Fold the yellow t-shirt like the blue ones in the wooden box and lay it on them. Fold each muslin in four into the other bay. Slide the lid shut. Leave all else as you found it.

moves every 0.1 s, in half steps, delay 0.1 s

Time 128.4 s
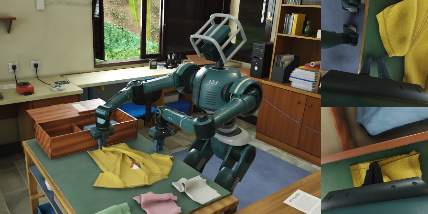C519 R434687618491597524582494557003e471622672 L506689623492599508418498442019e553629557

hold
R481494484
R488492487487498512500e489488530
R496492491485498512500e486486542
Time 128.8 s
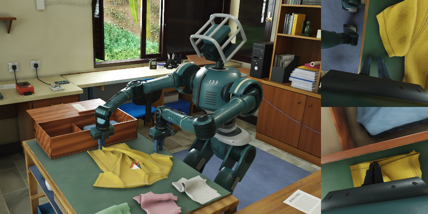C519 R435687618491597523582494557003e471622672 L506689623492599508418498442019e553629557

R504490497483500512500
R511492501482500509500
R515494501482500504500
R520494501485500499500
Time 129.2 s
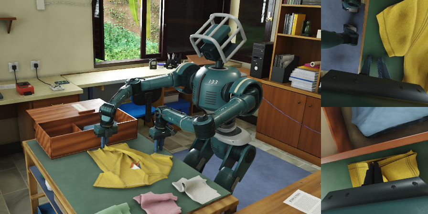C519 R438686620486598516581502558002e468621682 L506689623493599508418499442020e553629557

R523494498488498496500
R528494489489498495500
R533496483488500494500
R538498479486500493500
